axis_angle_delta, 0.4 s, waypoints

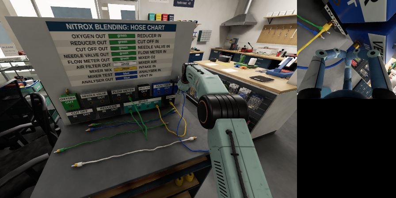R 691 -272 174, 48 -23 -85, 34 -84 42, 1, tips 0 -7 134, 6 4 128, -6 9 134. Base. Head -17 32. Camera 67 183 562, 81 -25 -52, -30 -95 0

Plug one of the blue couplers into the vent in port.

position: 1.4 0.0 0.0; rotation: -0.44 -0.75 0.49 0.1; gripper: 1.2; thumb: 0.0 2.0 -1.7; index: -1.5 -0.9 -1.3; middle: 2.4 -1.9 -2.6
base: 0.0 0.0 0.0
